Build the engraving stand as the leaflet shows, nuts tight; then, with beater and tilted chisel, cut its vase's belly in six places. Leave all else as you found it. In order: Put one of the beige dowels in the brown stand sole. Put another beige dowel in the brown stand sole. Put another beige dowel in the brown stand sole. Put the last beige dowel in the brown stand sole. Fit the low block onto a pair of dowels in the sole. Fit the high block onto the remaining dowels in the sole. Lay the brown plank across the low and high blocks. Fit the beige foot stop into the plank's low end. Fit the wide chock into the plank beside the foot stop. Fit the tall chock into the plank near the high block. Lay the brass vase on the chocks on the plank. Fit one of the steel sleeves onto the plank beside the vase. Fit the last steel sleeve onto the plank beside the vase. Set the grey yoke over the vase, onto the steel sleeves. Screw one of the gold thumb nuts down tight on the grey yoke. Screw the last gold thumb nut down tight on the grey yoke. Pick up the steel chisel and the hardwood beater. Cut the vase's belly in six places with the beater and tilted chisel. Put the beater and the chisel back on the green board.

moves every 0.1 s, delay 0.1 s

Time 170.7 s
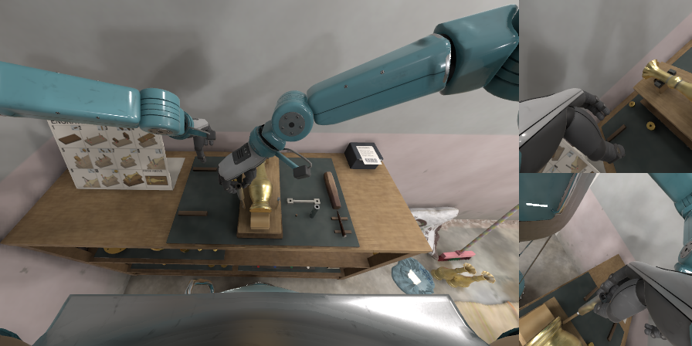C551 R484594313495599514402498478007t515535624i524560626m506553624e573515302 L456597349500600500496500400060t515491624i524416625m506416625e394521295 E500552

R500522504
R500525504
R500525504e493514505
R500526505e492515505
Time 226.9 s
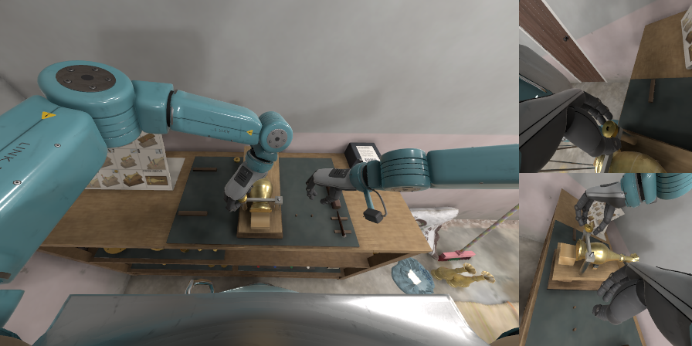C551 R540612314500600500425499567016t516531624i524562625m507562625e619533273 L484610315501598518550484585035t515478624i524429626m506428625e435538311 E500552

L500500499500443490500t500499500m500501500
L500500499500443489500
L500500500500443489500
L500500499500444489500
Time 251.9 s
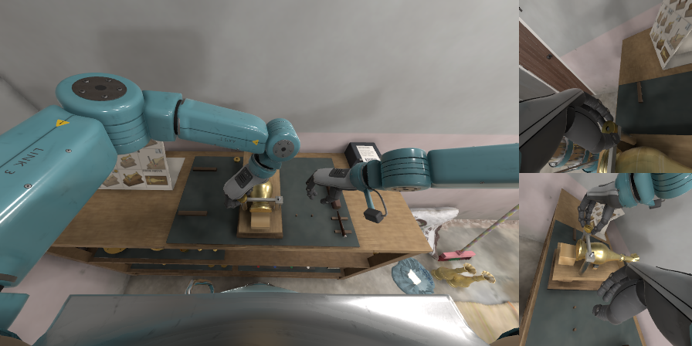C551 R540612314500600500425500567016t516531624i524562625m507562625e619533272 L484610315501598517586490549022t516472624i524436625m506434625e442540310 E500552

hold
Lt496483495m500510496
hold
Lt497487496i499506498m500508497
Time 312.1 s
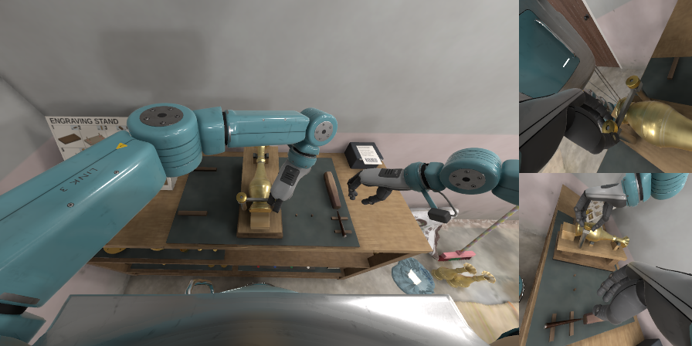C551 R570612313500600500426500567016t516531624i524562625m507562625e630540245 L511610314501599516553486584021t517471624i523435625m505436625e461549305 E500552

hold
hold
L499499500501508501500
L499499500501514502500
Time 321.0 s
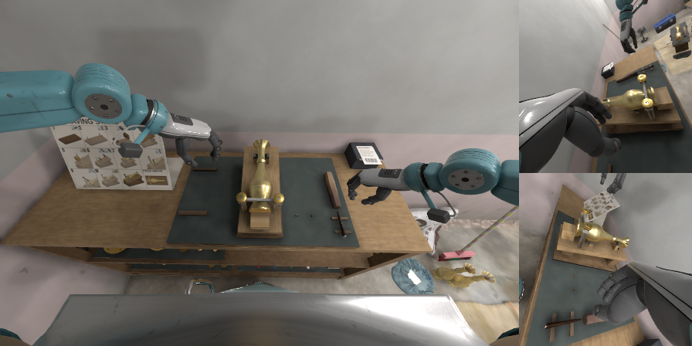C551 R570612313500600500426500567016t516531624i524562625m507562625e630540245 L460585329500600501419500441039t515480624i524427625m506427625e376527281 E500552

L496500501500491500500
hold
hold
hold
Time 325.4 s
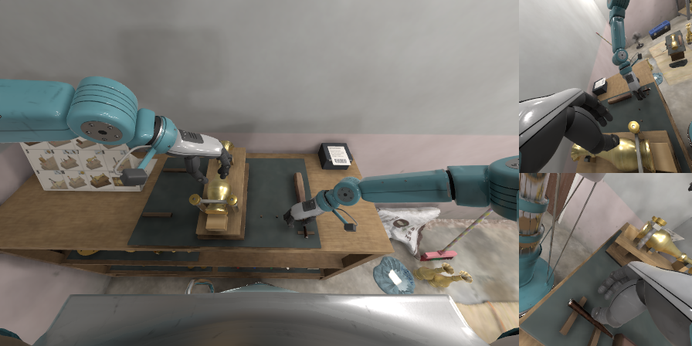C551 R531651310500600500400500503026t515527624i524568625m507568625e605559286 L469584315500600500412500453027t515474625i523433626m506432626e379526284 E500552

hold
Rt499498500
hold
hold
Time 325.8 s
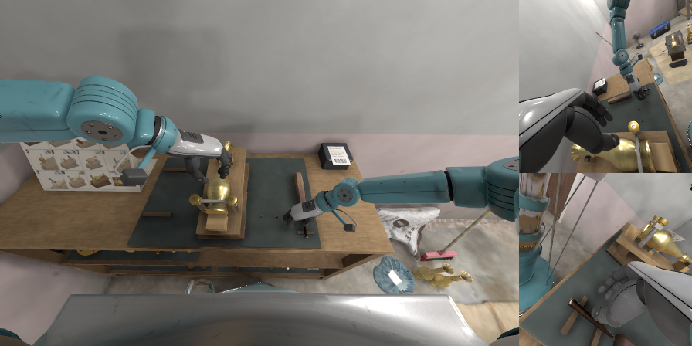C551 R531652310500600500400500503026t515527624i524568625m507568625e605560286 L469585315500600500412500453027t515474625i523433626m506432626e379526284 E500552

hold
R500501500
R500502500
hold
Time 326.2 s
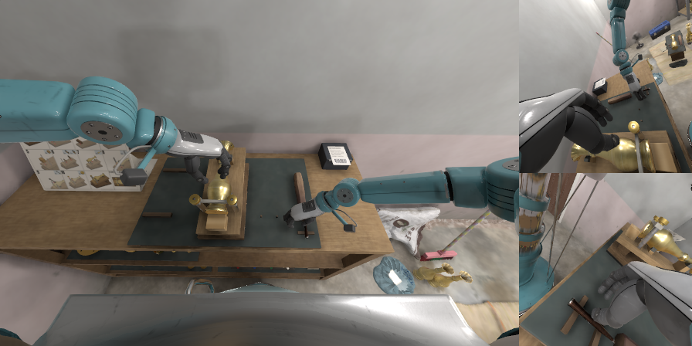C551 R531652310500600500400500503027t515526624i524568625m507568625e605560286 L469585315500600500412500453027t515474625i523433626m506432626e379526284 E500552

hold
hold
R500501500t500500501
R500502500
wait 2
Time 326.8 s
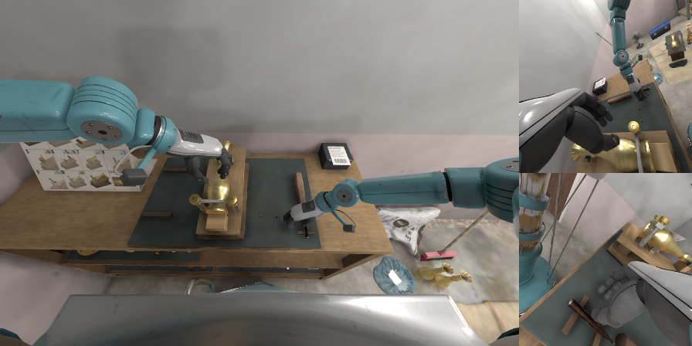C551 R531653310500600500400500503027t515526625i524568625m507568625e605560286 L469585315500600500412500453027t515474625i523433626m506432626e379526284 E500552

hold
R500497500t500500499
R500494500
R500493500
R501493500500501500500
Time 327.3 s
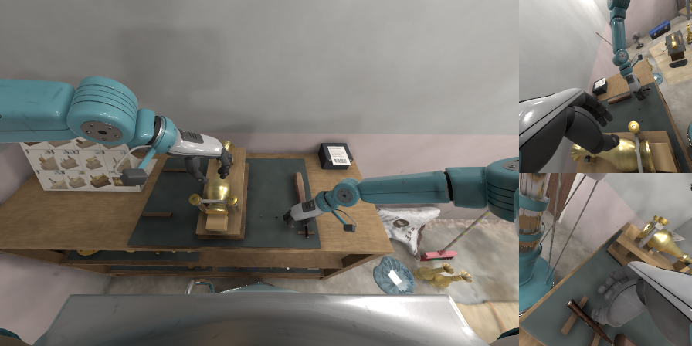C551 R531651310500600500400500503027t515526624i524568625m507568625e605559286 L469585315500600500412500453027t515474625i523433626m506432626e379526284 E500552

R503496502499503499500
R505499502499505500500
R505503502500504500500
R504505501500503500500
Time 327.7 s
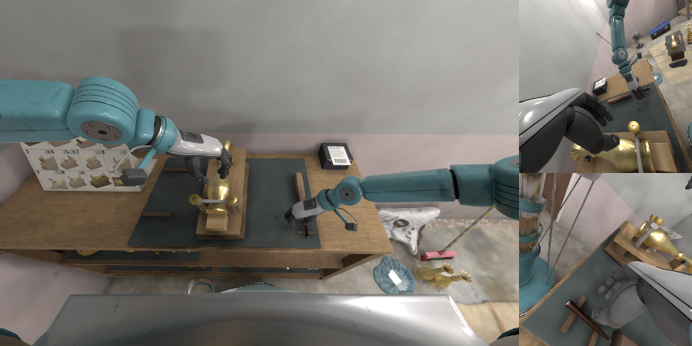C551 R533650311500600500400500507027t515526624i524568625m507568625e606558285 L469585315500600500412500453027t515474625i523433626m506432626e379526284 E500552

R501506500
R500505500
hold
Rt500500501
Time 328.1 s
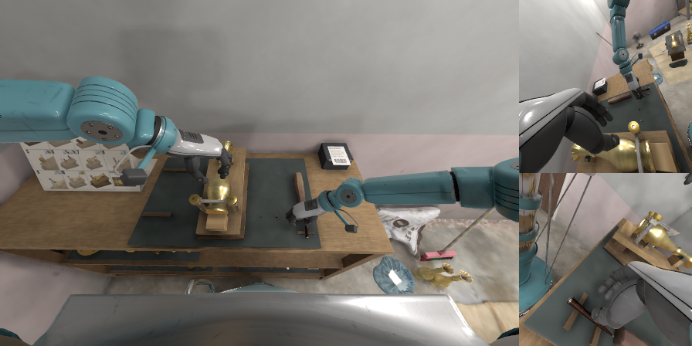C551 R533652311500600500401500510027t515525624i524568625m507568625e606559285 L469584315500600500412500453027t515474625i523433626m506432626e379526284 E500552

hold
Rt500500501
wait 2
R501503499t499500500
R502503499
R503503499
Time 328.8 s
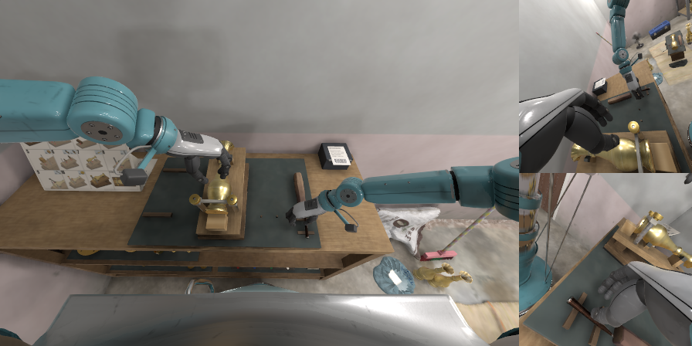C551 R534651311501600500400501510027t516526625i524568625m507568625e607558285 L469585315500600500412500453027t515474625i523433626m506432626e379526284 E500552

R504503499
R505503499
R505503499
R505503499t499496501
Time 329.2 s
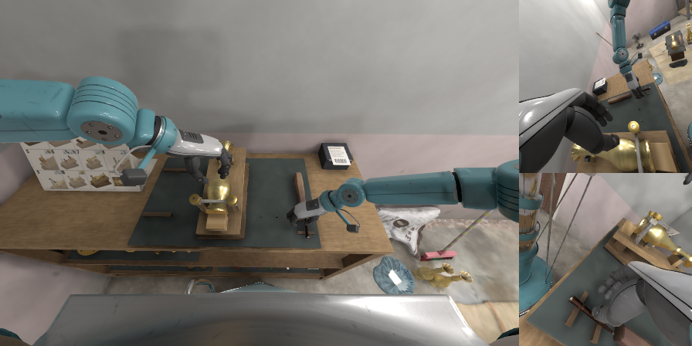C551 R535651311500600500401500510024t515529624i524568625m507568625e607559284 L469584315500600500412500453027t515474625i523433626m506432626e379526284 E500552

R504503499
R503501500t499498500
R504501500
R504500500
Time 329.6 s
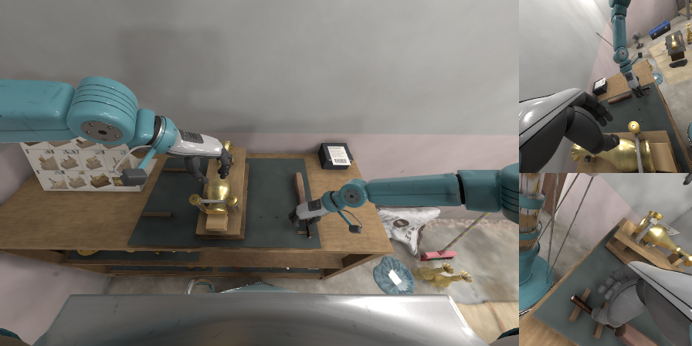C551 R536652311500600500400500510027t515526625i524568625m507568625e608559283 L469584315500600500412500453027t515474625i523433626m506432626e379526284 E500552

R502496500t500499500
R500491499
R500493500t501501500
R500497500
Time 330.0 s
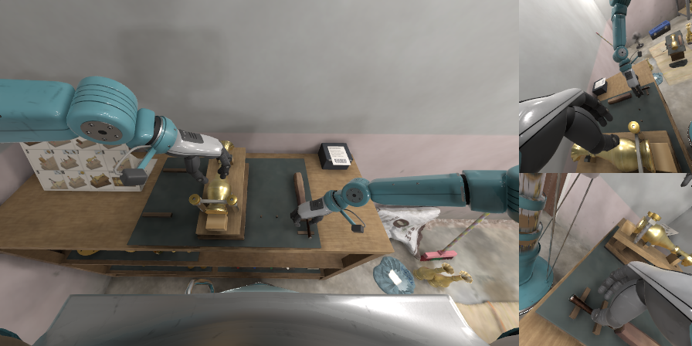C551 R537650310500600500400500510029t514524625i524568625m507568625e610558282 L469584315500600500412500453027t515474625i523433626m506432626e379526284 E500552

hold
hold
R501492506502500500500t500498500i500503500m500503500e500492503
R501485513505499500500t500492500i500508500m500509500e501488503
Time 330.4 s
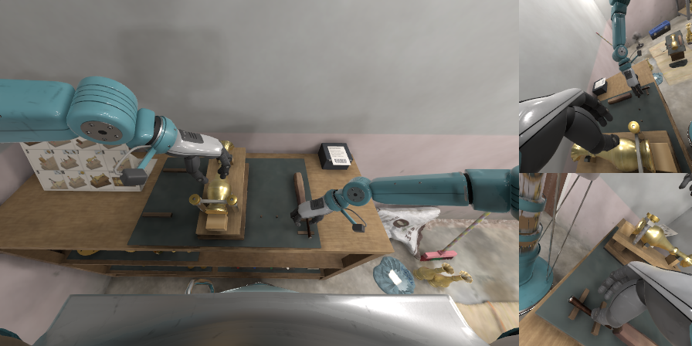C551 R537648312500600501400500510029t515525625i524569625m507568625e610556282 L469584315500600500412500453027t515474625i523433626m506432626e379526284 E500552

R501487527511499499500t500487500i500513500m500513500
R501493540516498499500
R502495548519498499500t500494500
R502495550520498499500
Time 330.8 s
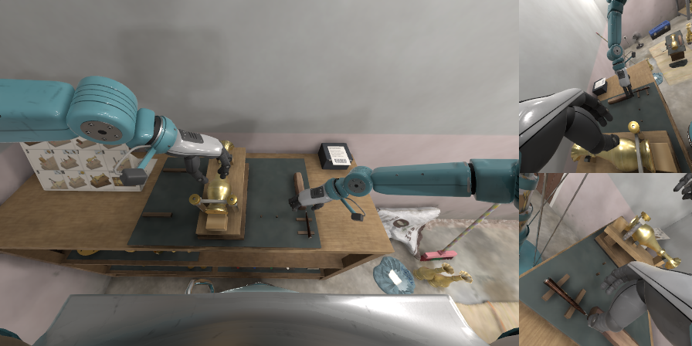C551 R538644325501598518400500508052t515513625i524581625m507580625e609554284 L469584315500600500412500453027t515474625i523433626m506432626e379526284 E500552

R502496547519498499500e491502508
R502498542517498499500e491504507
R502505531513498500500e492508505
R502511518508499500500e494512502 L501501500
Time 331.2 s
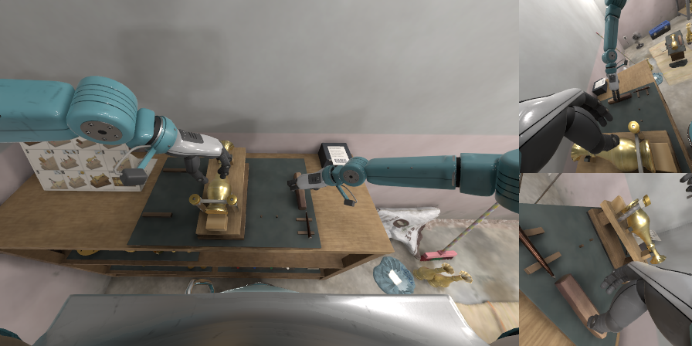C551 R539643346502590544400500504054t515512625i524581625m507581625e605556287 L469584314500600500412500453027t515474625i523433626m506432626e379526284 E500552

R501509507 L508507499500502500500
L517513499500504500500
L527522500500505500500e523504525
L535528499500507500500e530508531
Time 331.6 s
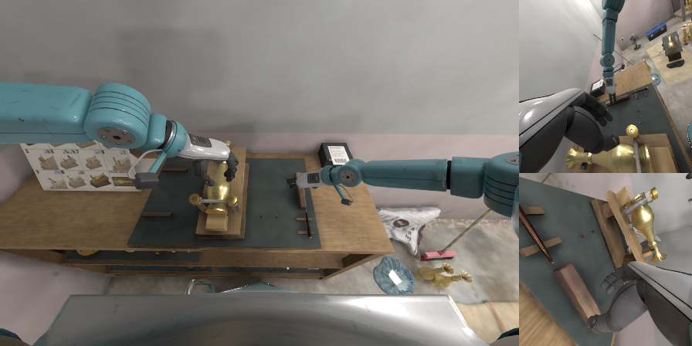C551 R540645348502588547400500504054t515512625i524581625m507581625e604559287 L476590314500600500410500457027t515474625i523433626m506432626e385527290 E500552

L540532498500508500500e536515532
L541533498500508500500e538519530
L541533499500508499500e538522526
R500500500 L541533499500509499500e541521523
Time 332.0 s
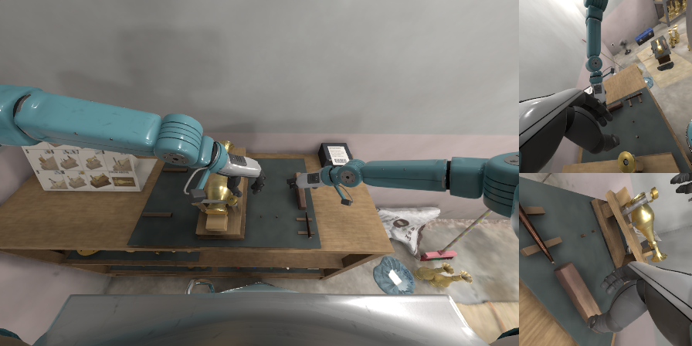C551 R540646348502588547400500504054t515512625i524581625m507581625e604559287 L493604313500600499405499468027t515474625i523433626m506432626e401534302 E500552

L542533498501509499500
L542533498501509500500
R500500500 L542533499501508500500
L542533499500508499500
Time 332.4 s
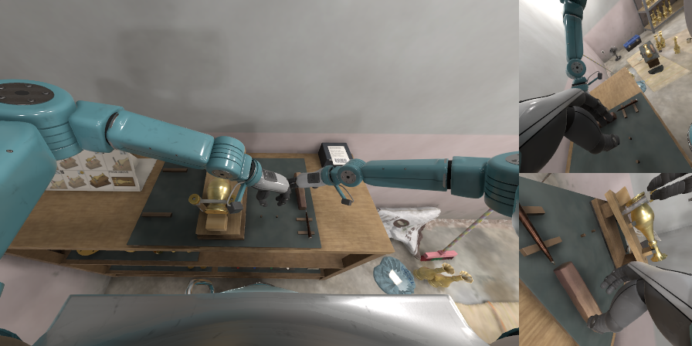C551 R540645348502588547400500504054t515512625i524581625m507581625e604558287 L511617312499600500402499481027t515474625i523433626m506432626e420544309 E500552

L541534499500509499500
L541534499501509499500e547520501
L542533499501508499500
L541532499501508500500e544529492
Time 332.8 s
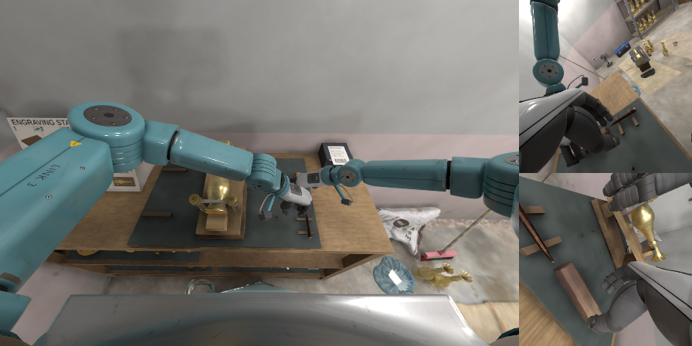C551 R540646348502589546400500504054t515512625i524581625m507581625e604559287 L529632311500600500400500493027t515474625i523433626m506432626e440553309 E500552

L536533500501507500500e535539487
L528532500500506499500e527542483
L516528501e516536483
L507522501501501500500e507527486
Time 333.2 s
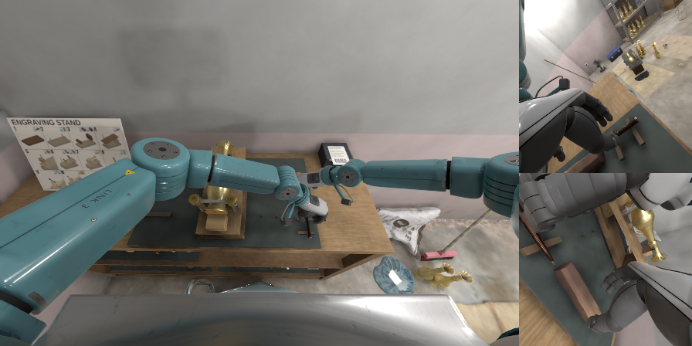C551 R540646348502588547400500504054t515512625i524581625m507581625e604559287 L541645310500600499400500502027t515474625i523433626m506432626e452569303 E500552

L501513501
hold
L500500501
hold
hold
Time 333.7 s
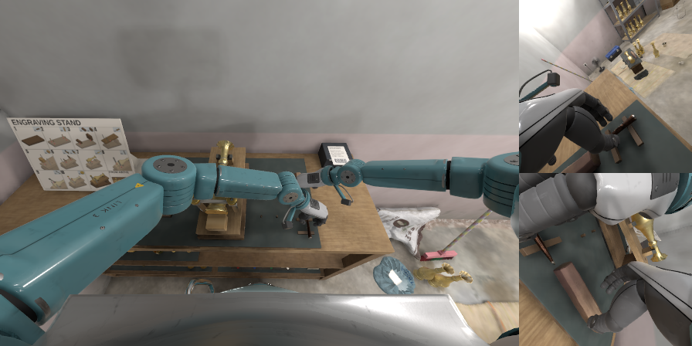C551 R540646348502588547400500504054t515512625i524581625m507581625e604559287 L541648310500600500400500502027t515474625i523433626m506432626e452573301 E500552

R500508500 L501506499500502499500e501510495
R500515499 L502513499500503499500e503518490
R500516499 L501516499e504518489
R500513500 L500513499500501500500e503512491
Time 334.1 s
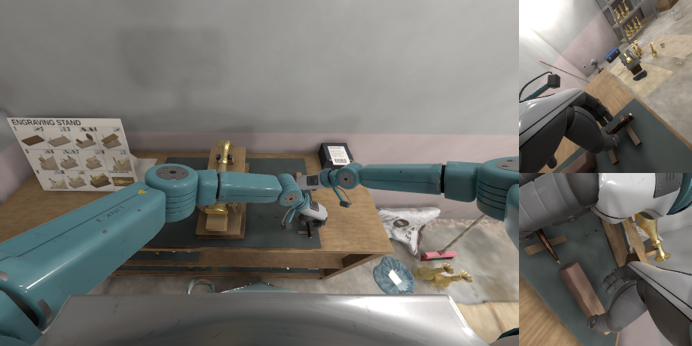C551 R540650347502589546400500504054t515512625i524581625m507581625e603563287 L542653310500600500400500505027t515474625i523433626m506432626e453578297 E500552

R500512500 L500508500e502507495
R500511499 L500503500
L500500500
hold
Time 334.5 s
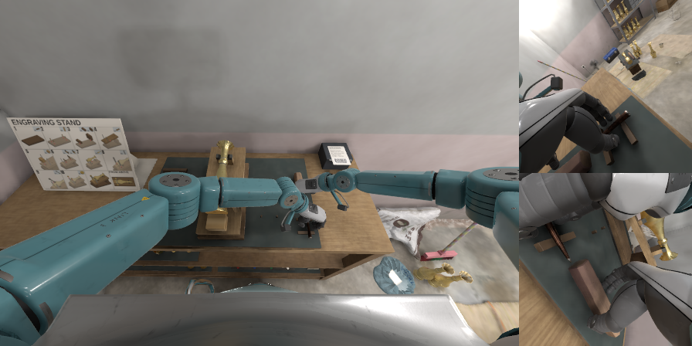C551 R540654347502589546400500504054t515512625i524581625m507581625e602566286 L542655310500600500400500505027t515474625i523433626m506432626e454580296 E500552

R500500500
hold
Rt500505500i500497500m500497500
Rt500507500i500495500m500495500
Ri500495500m500495500
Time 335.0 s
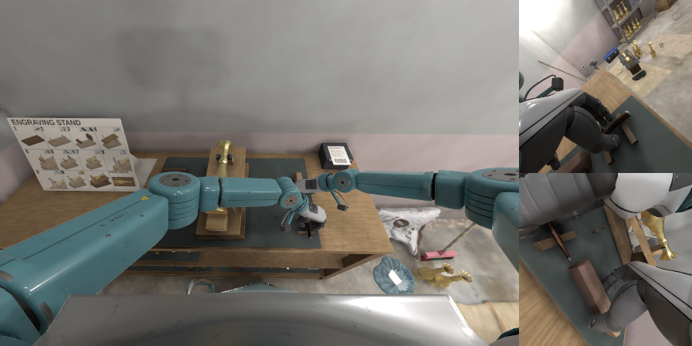C551 R540654347502588547400500504048t515516625i524579625m507579625e602567286 L542654310500600500400500505027t515474625i523433626m506432626e454580296 E500552

Rt500505500i500495500m500495500
Rt500505500i500495500m500495500
Ri500495500m500495500
Rt500505500i500495500m500495500
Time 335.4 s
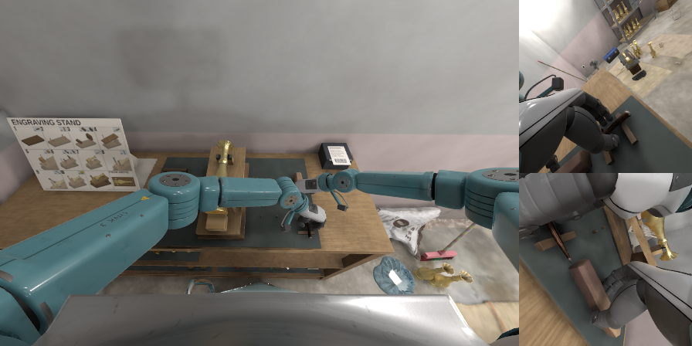C551 R540654347502588547400500504036t515522625i524573625m507572625e602567286 L542654310500600500400500505027t515474625i523433626m506432626e454580296 E500552

Rt500501500i500495500m500495500
Ri500495500m500498500
Rt500502499i499500500
Rt501515497i499496499m499494498
Rt502528492i498490497m499488495
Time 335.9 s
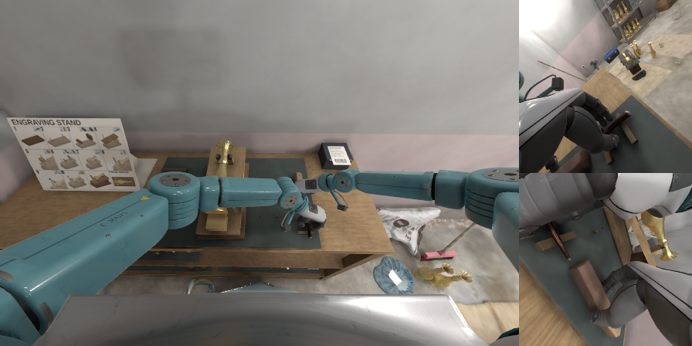C551 R540654347502588547400500504033t515521625i524569625m507570626e602567286 L542654310500600500400500505027t515474625i523433626m506432626e454580296 E500552

Rt504535487i498484495m499483493
hold
Ri499483495
Rt503533488m499483493
